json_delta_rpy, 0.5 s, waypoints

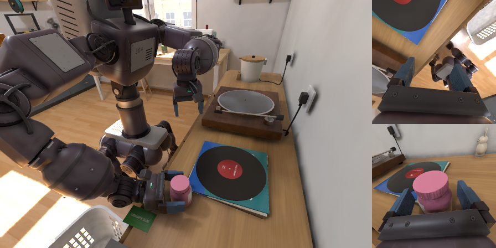R 575 -461 48, 90 42 -8, 42 -91 -1, 94. L 520 -234 196, 1 0 -100, -87 -49 -1, 78. Camera 723 -738 507, -33 76 -57, 93 37 -4

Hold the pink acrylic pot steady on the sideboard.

{"right": {"position": {"x": -0.5, "y": 0.1, "z": 0.1}, "rotation": {"roll": 0.0, "pitch": -0.1, "yaw": -0.2}, "grip": 0.57}, "left": {"position": {"x": 0.2, "y": 0.0, "z": -0.3}, "rotation": {"roll": 0.0, "pitch": 0.0, "yaw": -0.2}}}
